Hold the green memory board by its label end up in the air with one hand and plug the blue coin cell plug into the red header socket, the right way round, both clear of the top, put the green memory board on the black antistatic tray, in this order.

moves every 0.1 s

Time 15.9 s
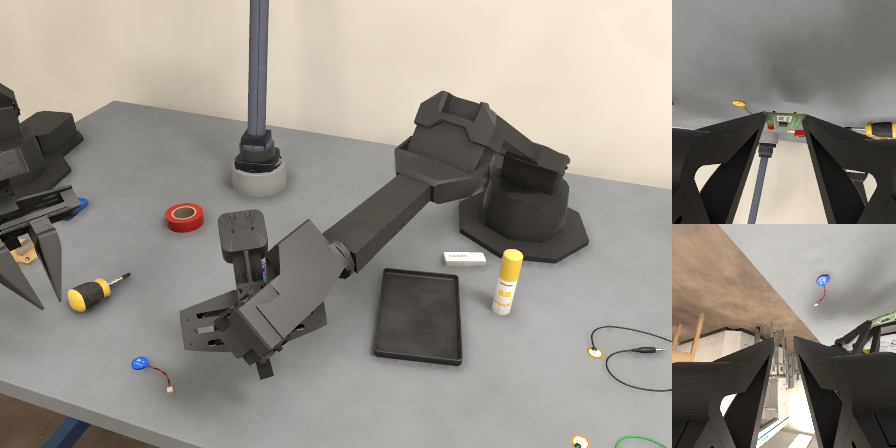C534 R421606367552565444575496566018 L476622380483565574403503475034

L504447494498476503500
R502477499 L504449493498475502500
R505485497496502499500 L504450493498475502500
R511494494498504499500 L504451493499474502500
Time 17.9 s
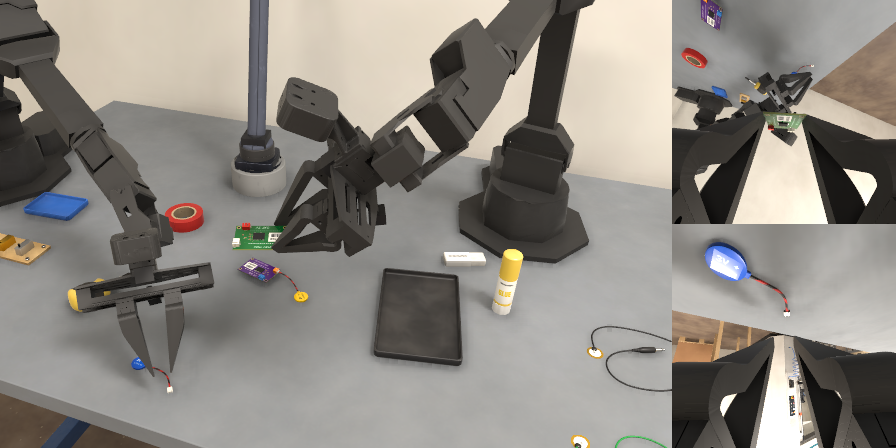C534 R450627361525568431596494528018 L485585371425566511503519402034

L508460498499476501500
L507462498498477500500
R504491498499500499500 L507464499498480500500
L507467500497483501500
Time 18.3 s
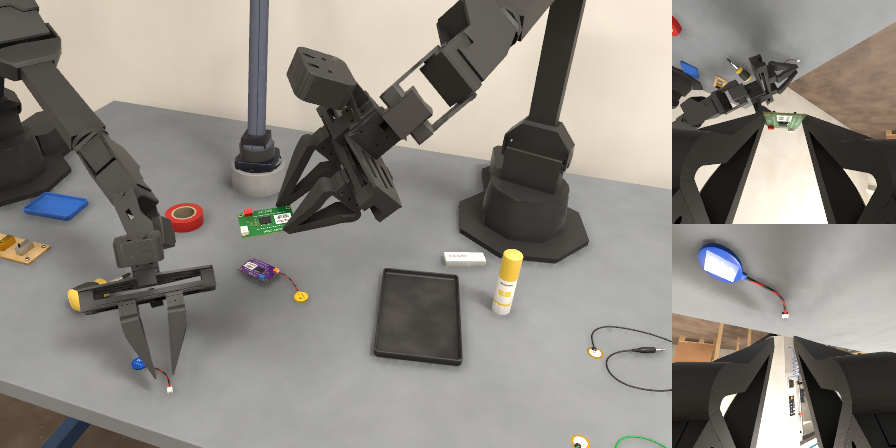C534 R451628361525568431596494528018 L487579370427568493528521406034

L506471501497487501500
L505475502497491502500
L504478503
hold
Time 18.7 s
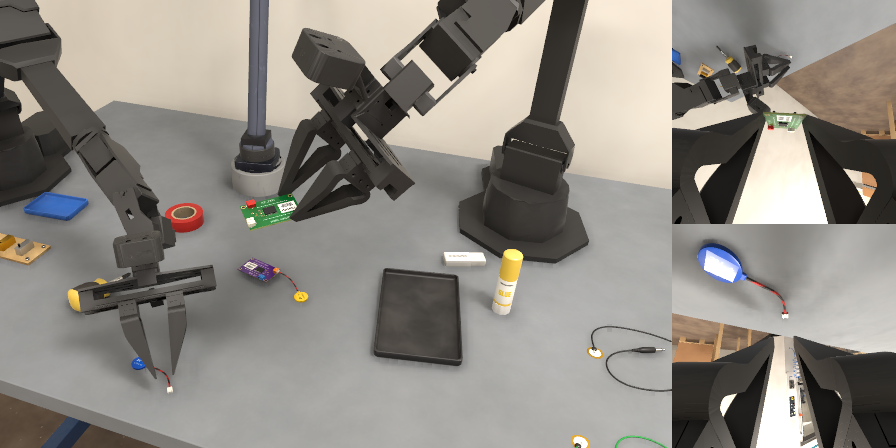C534 R451628361525568431596494528018 L488575369429569485539521411034

hold
hold
R504494499498500499496
R504498500499499499500
R505503501
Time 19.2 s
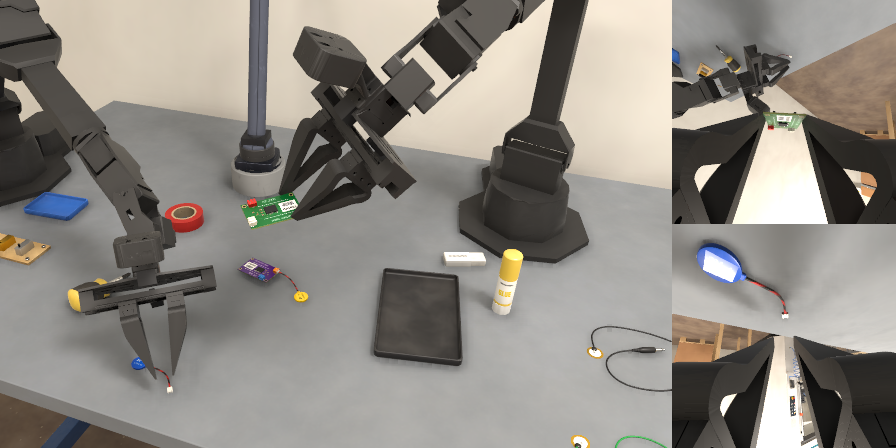C534 R451628361524568431596494528018 L488575369429569485540521411034

R505508502
R504508502
R503507502
R503502502
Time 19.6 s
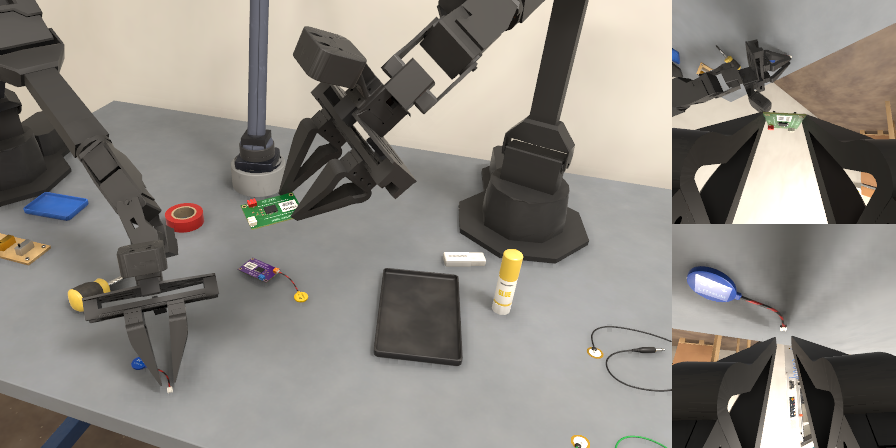C534 R451631361525568431596494528014 L488575369429569485540521411034

hold
hold
hold
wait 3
R503494499500499498496
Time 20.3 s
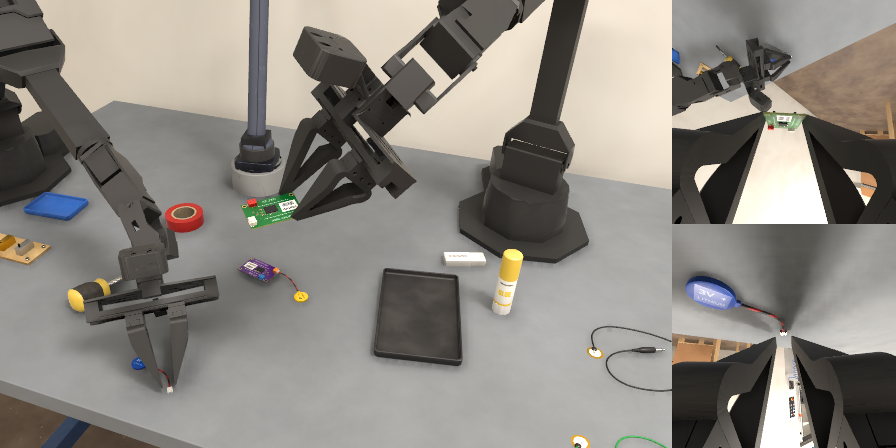C534 R451632361525568431596494528014 L488575369429569485540521411034

R502492497500498496500
R501491496
R500490495500499497500
hold
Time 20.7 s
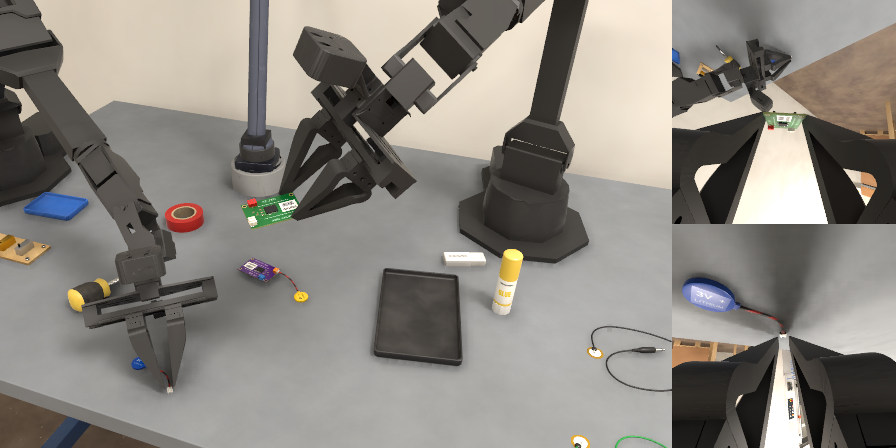C534 R451633361527568432595492530009 L488575369429569485540521411034

hold
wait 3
R501489497
R501490498499500499500
hold
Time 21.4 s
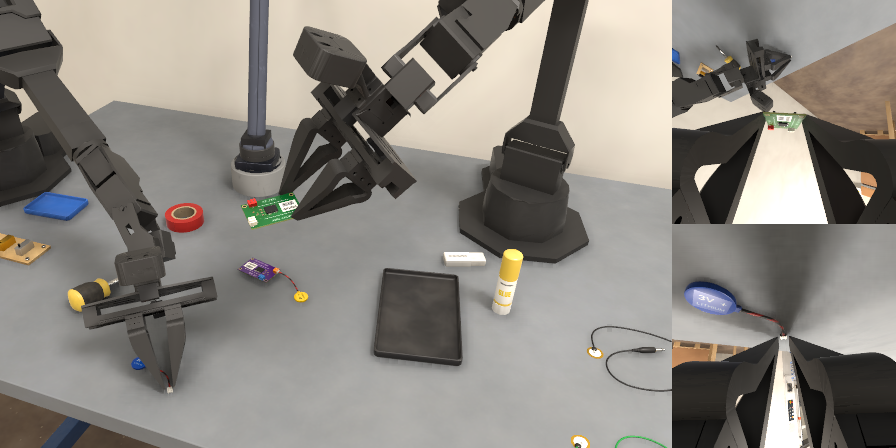C534 R451633361527569433595492530009 L488575369429569485540521411034

R501490499499500499491
hold
hold
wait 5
R502474496497500497500
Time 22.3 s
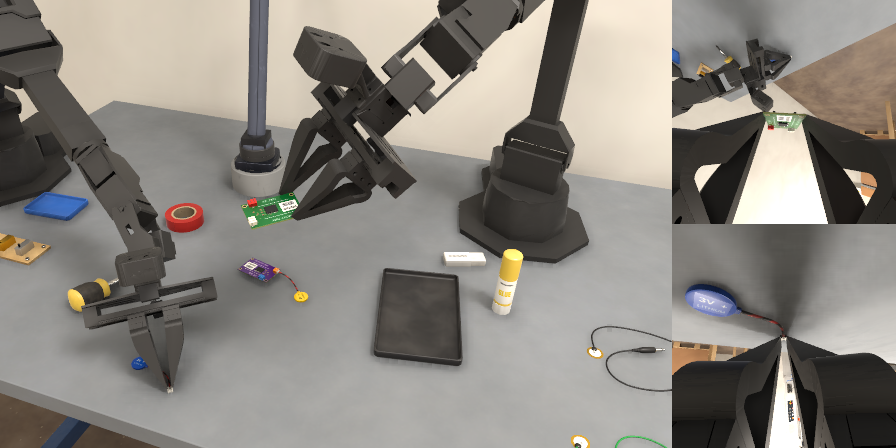C534 R451633361527569433595492530005 L488575369429569485540521411034

R503460496496500496500
R502450498
R501440502495499495500 L501484503497499502500
R501429507495498495500 L497493501498499501500
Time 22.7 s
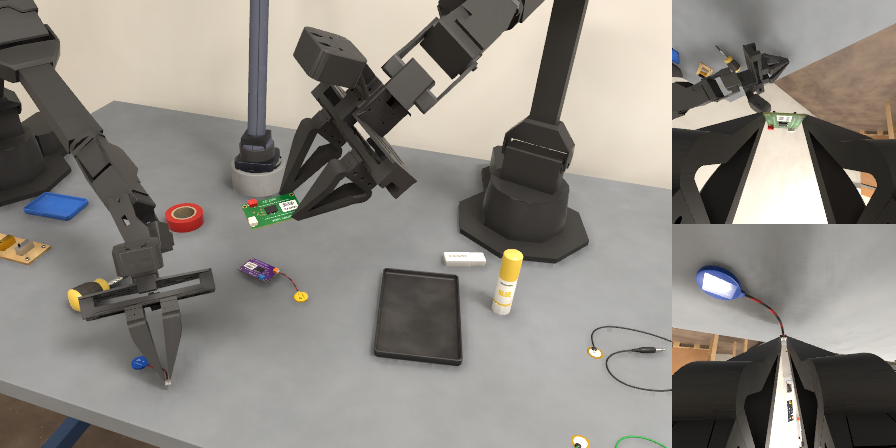C534 R451630362527569433595492530005 L489575369429569485540521411034

R500423513495497495500 L492501500499500500500
R499419520496495495500 L484503500
R497416526496494495500 L477505501499500501500
R494416533496492495500 L469506503498500502500
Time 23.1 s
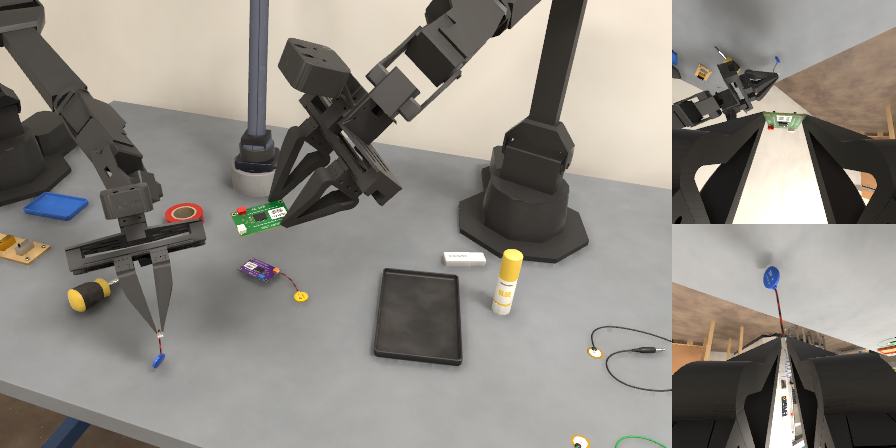C534 R450614368532569434593491536005 L485578370430570485540521411034

R492418538497492495500 L463507505497500502500
R490420544497491494500 L458510507
R489423546497490494500 L456512508
R490427542497490494500 L455513509
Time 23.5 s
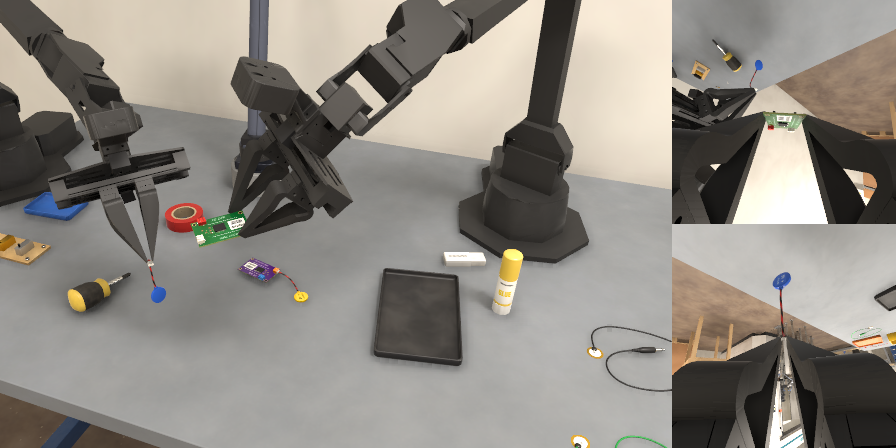C534 R447597380539568438589490545005 L473584372430570484540521411034

R493433533497491495500 L457513510497500501500
R497448518498493496500 L461511509
R501464505499495497500 L466508508
R504475494499497497500 L473503505
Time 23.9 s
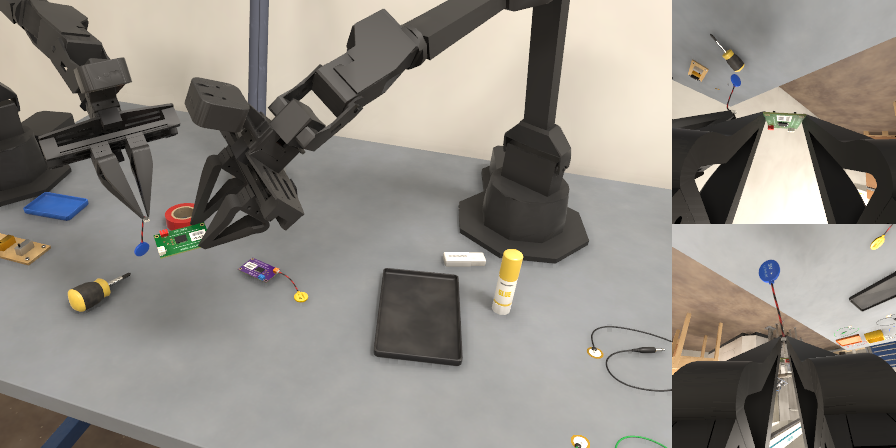C534 R446588386544569442585489552005 L463590375430570484540519411034

R506478485 L480499502
R506484484498499497500 L487495500
R505491485
hold
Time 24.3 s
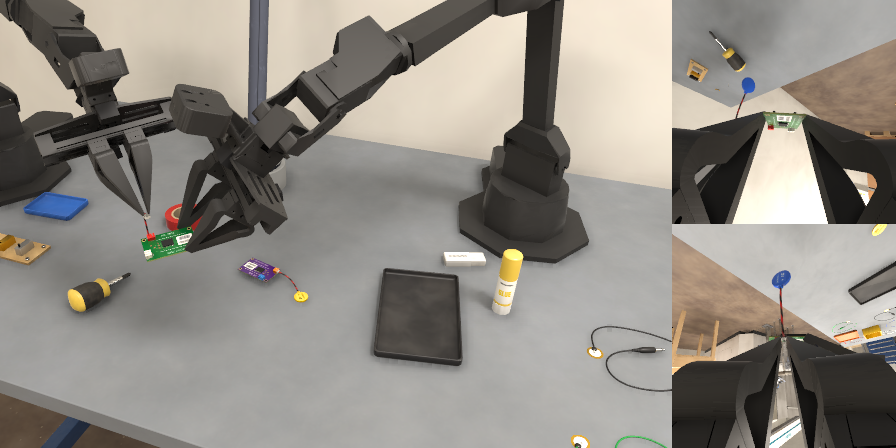C534 R448586382546567442584488553005 L460591376431570484540519410034

hold
hold
hold
hold
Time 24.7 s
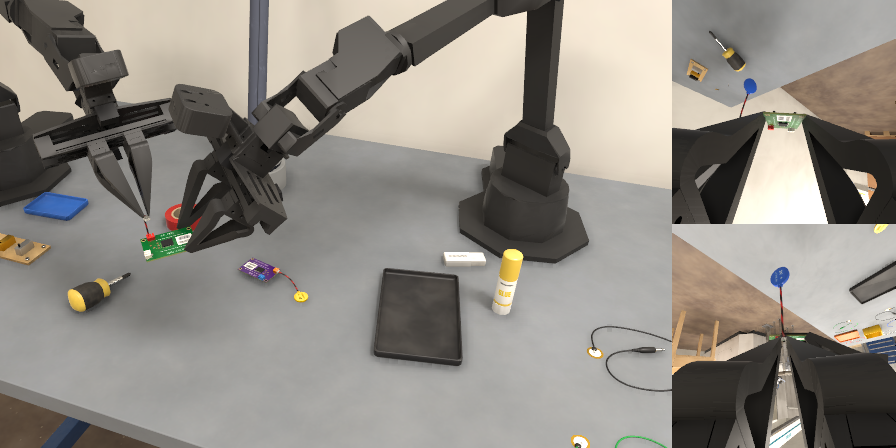C534 R448585381546567442584488553005 L459591376431570484540519410034

hold
hold
hold
L496491499
